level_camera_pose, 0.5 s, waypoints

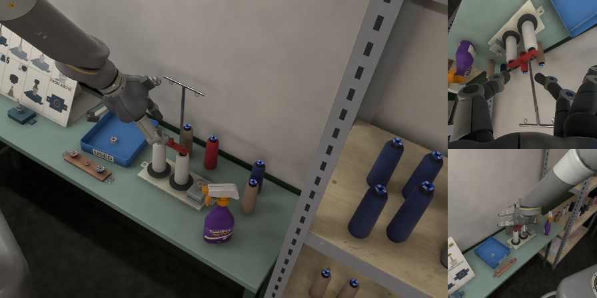R -78 740 807, 51 82 26, -30 -11 95, 50, tips 0 -37 176, 30 125 157, 0 36 178, -30 125 157. Camera 1642, 7 70 71, 99 -10 0
R480685452551582526470489595050t500500500i500500500m500500500r500500500

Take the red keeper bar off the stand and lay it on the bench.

R482689453551582526470489595029t500511500i500500499m500488500
